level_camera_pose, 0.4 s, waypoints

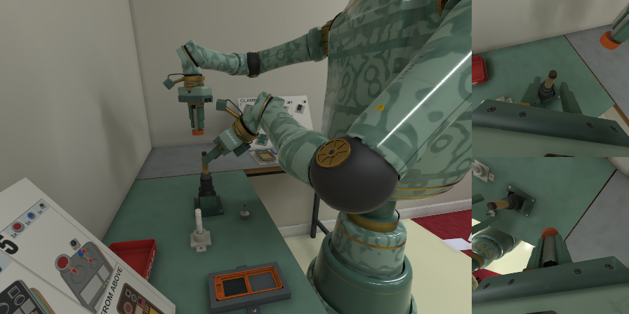R -131 143 739, 1 100 0, -80 0 60, 22. L -74 208 594, -70 64 33, 43 0 90, 39. Base. Camera 374, -1 33 94, 100 2 0
R467536435501600500420500560022 L482552398430564533543500590039 B500500500

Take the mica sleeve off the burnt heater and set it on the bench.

R467536435500600500420500560015 L476557401430564533543500590039
